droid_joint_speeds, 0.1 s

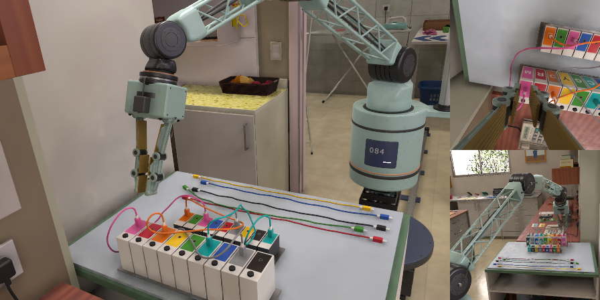R joints 23 56 54 8 51 -28, 1085 -411 194, 35 -4 -94, -1 100 -4, 20. Torso joints 49. Base. Camera 1692 170 597, -80 -47 -38, -48 87 -7

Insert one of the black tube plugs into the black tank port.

[-0.07, -0.06, -0.06, -0.51, 0.36, -0.10, 0.88, 0.000, 0.000, 0.000, 0.00]
